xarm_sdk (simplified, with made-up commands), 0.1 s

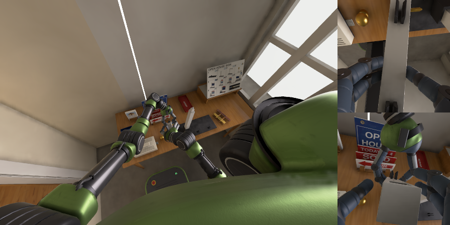R 412 -138 1030, 80 -19 -57, 3 -94 35, 60, tips 0 -39 145, 12 37 147, -12 38 147. L 465 -164 930, -52 -3 -85, -15 -98 13, 26, tips 0 22 144, 12 -21 146, -12 -21 146. Base. Camera 98 -25 1723, 50 -18 -85, -34 -94 0
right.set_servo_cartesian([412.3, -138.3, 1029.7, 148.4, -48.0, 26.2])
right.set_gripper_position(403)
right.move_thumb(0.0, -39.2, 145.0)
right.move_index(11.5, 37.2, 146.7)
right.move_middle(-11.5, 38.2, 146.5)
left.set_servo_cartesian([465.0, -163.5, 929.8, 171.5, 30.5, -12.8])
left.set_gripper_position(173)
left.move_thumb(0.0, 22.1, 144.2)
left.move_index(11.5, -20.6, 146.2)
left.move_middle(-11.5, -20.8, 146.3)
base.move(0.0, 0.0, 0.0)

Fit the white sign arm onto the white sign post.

right.set_servo_cartesian([406.8, -137.0, 1031.0, 148.4, -48.0, 26.2])
right.set_gripper_position(408)
right.move_thumb(0.0, -40.2, 144.8)
right.move_index(11.5, 38.0, 146.8)
right.move_middle(-11.5, 37.7, 146.5)
left.set_servo_cartesian([465.1, -163.5, 930.3, 171.5, 30.5, -12.8])
left.set_gripper_position(73)
left.move_thumb(0.0, -2.7, 133.3)
left.move_index(11.5, -0.4, 138.8)
left.move_middle(-11.5, -0.6, 138.9)
base.move(-0.1, 0.2, 0.0)
